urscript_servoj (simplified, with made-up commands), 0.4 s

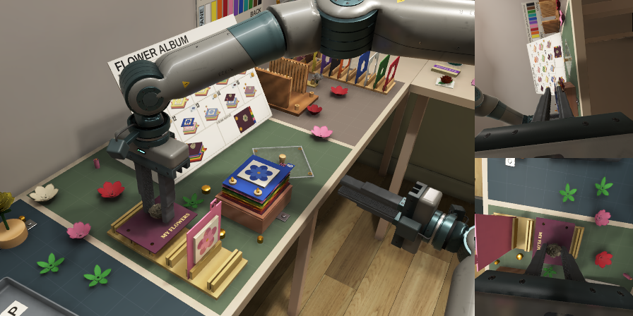R joints 91 -9 -112 49 -74 74 -36, 706 107 61, 0 1 -100, 100 2 0, 37. L joints 7 -1 -80 110 -78 -78 -22, 431 -147 79, 100 -9 0, 0 0 -100, 16. Torso joints 695. Base. Camera 258 531 631, 44 -68 -59, -83 -56 2
right: servoj([1.5903, -0.1542, -1.9603, 0.8496, -1.2895, 1.2851, -0.6268])
right: rq_move(181)
left: servoj([0.1183, -0.0203, -1.4015, 1.9117, -1.3700, -1.3683, -0.3817])
left: rq_move(224)
set_torso([0.695])
set_base([0.000, 0.000, 0.0000])

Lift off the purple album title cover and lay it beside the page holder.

right: servoj([1.5736, -0.1573, -1.9651, 0.8464, -1.3070, 1.2715, -0.6222])
right: rq_move(153)
left: servoj([0.1179, -0.0191, -1.4022, 1.9065, -1.3722, -1.3675, -0.3747])
set_torso([0.697])
set_base([0.000, 0.000, 0.0004])
